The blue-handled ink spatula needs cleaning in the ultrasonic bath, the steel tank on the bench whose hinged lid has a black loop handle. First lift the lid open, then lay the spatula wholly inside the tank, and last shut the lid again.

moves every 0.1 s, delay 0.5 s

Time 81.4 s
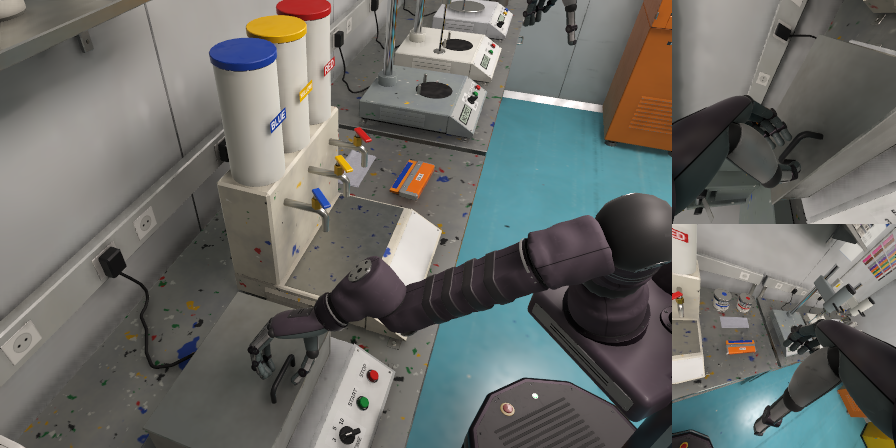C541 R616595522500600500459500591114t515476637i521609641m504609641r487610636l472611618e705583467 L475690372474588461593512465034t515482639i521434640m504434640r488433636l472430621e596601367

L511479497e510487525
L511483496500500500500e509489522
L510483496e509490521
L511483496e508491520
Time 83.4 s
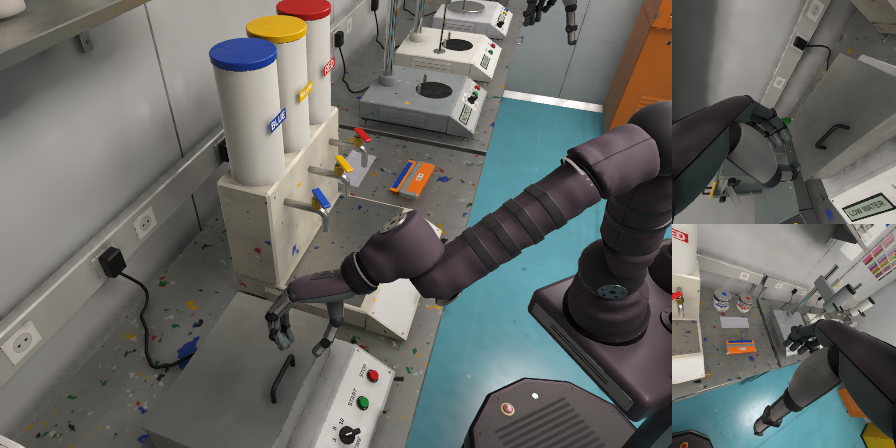C541 R616595522500600500459500591114t515476637i521609641m504609641r487610636l472611618e705583467 L486665368473588461593512465034t515482639i521434640m504434640r488433636l472430621e609585392

hold
hold
hold
hold
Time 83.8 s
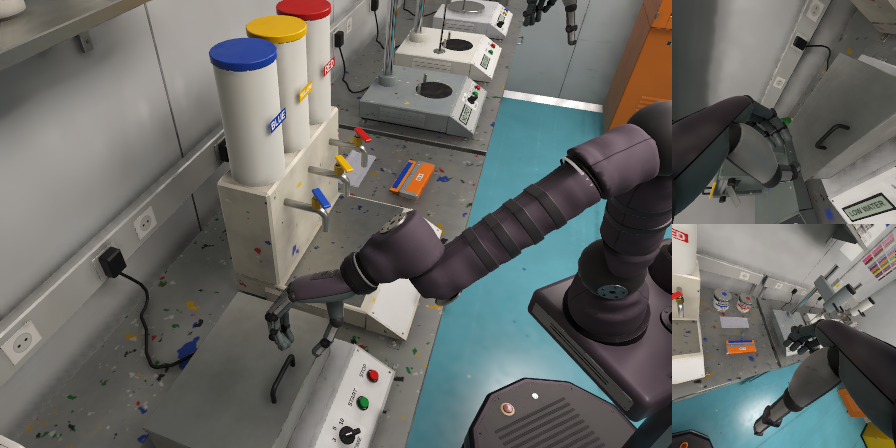C541 R616595522500600500459500591114t515476637i521609641m504609641r487610636l472611618e705583467 L486665368473588461593512465034t515482639i521434640m504434640r488433636l472430621e609585392

done
